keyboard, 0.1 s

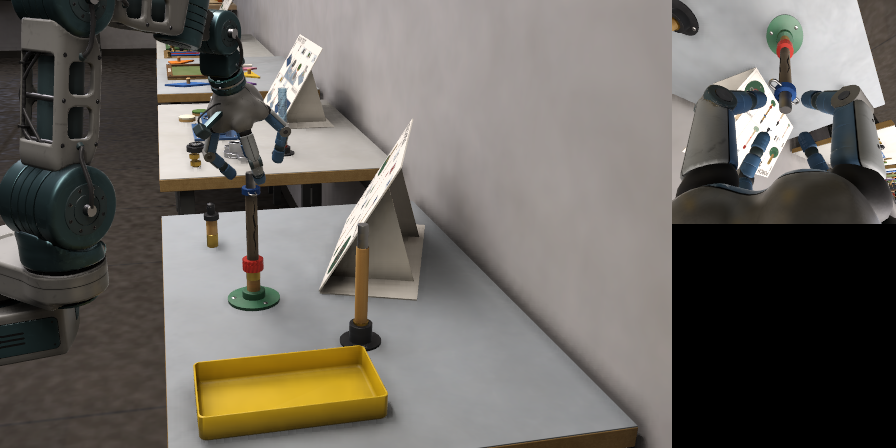R -145 371 1321, 19 92 34, -30 -28 91, 68, tips 0 -43 157, 44 0 157, 0 43 157, -43 0 157. Base. Camera 642, 0 35 94, 100 -1 0

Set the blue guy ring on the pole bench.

> d2 f7 w4 x7
